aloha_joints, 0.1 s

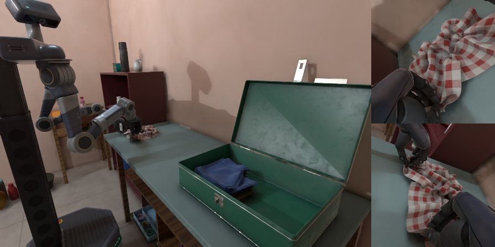R joints 49 15 -66 105 35 -78 -33, 421 -63 58, 1 2 -100, 56 82 2, 0, tips 14 45 122, 17 57 126, 3 53 124, -13 48 122, -28 50 109. L joints -5 -15 -4 112 -2 -54 1, 411 145 13, 12 -2 -99, -98 13 -12, 1, tips 17 -45 119, 21 -59 123, 4 -63 123, -13 -64 121, -28 -66 110. Torso joints 592. Base. Camera 42 -1211 450, 54 79 -28, 82 -57 -3
[-0.079, -0.261, -0.068, 1.960, -0.028, -0.936, 0.016, 0.01, 0.017, -0.045, 0.119, 0.021, -0.059, 0.123, 0.004, -0.063, 0.123, -0.013, -0.064, 0.121, -0.028, -0.066, 0.110, 0.857, 0.260, -1.155, 1.829, 0.618, -1.358, -0.569, 0.00, 0.014, 0.045, 0.122, 0.017, 0.057, 0.126, 0.003, 0.053, 0.124, -0.013, 0.048, 0.122, -0.028, 0.050, 0.109, 0.592, 0.000, 0.000, 0.000]

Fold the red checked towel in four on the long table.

[-0.080, -0.264, -0.071, 1.954, -0.036, -0.912, 0.019, 0.01, 0.016, -0.043, 0.120, 0.020, -0.059, 0.122, 0.004, -0.060, 0.123, -0.013, -0.060, 0.121, -0.028, -0.063, 0.109, 0.858, 0.259, -1.155, 1.828, 0.618, -1.357, -0.570, 0.00, 0.018, 0.067, 0.111, 0.020, 0.038, 0.118, 0.004, 0.047, 0.122, -0.013, 0.048, 0.122, -0.028, 0.050, 0.109, 0.592, 0.000, 0.000, 0.000]
